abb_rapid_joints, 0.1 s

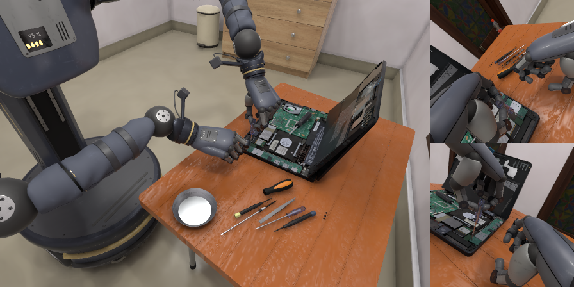R joints 43 10 -78 95 -9 -56 88, 522 149 545, 29 44 -85, 91 14 38, 17, tips 17 24 106, 17 69 107, 7 43 74, -10 40 66, -21 39 60. L joints 98 58 -121 106 70 -27 26, 547 226 588, 3 -4 -100, -83 56 -5, 1, tips 18 -34 106, 19 -55 108, 7 -45 62, -10 -43 56, -22 -42 51. Torso joints 392. Camera 690 -290 1003, -34 65 -68, 87 49 3
T_ROB_R: MoveAbsJ [43.3,10.5,-78.4,95.3,-9.4,-56.5,88.0], vmax, fine, tool0;
T_ROB_R: g_MoveTo 17.4;
T_ROB_R: Set_thumb [17.1,24.0,106.4];
T_ROB_R: Set_index [17.0,69.4,107.3];
T_ROB_R: Set_middle [6.6,43.4,73.7];
T_ROB_R: Set_ring [-10.0,40.5,65.7];
T_ROB_R: Set_little [-21.1,39.0,59.5];
T_ROB_L: MoveAbsJ [98.0,58.3,-121.4,106.0,70.3,-27.1,25.8], vmax, fine, tool0;
T_ROB_L: g_MoveTo 0.9;
T_ROB_L: Set_thumb [18.1,-34.3,106.2];
T_ROB_L: Set_index [18.6,-55.0,108.2];
T_ROB_L: Set_middle [6.6,-45.4,62.5];
T_ROB_L: Set_ring [-10.2,-42.9,56.0];
T_ROB_L: Set_little [-22.0,-42.1,50.5];
Set_torso [392.2];

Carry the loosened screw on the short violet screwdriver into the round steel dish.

T_ROB_R: MoveAbsJ [43.3,10.4,-78.4,95.2,-9.4,-56.4,88.0], vmax, fine, tool0;
T_ROB_R: g_MoveTo 17.6;
T_ROB_R: Set_index [16.7,69.4,107.3];
T_ROB_R: Set_middle [6.6,43.5,73.6];
T_ROB_R: Set_ring [-10.0,40.5,65.9];
T_ROB_R: Set_little [-21.6,39.0,59.8];
T_ROB_L: MoveAbsJ [93.8,58.9,-116.5,109.7,52.4,-35.3,50.0], vmax, fine, tool0;
T_ROB_L: g_MoveTo 0.0;
T_ROB_L: Set_thumb [19.9,-51.3,97.0];
T_ROB_L: Set_index [22.3,-37.9,96.3];
T_ROB_L: Set_middle [6.6,-44.6,63.1];
T_ROB_L: Set_ring [-10.6,-42.3,55.8];
T_ROB_L: Set_little [-21.6,-42.1,50.5];
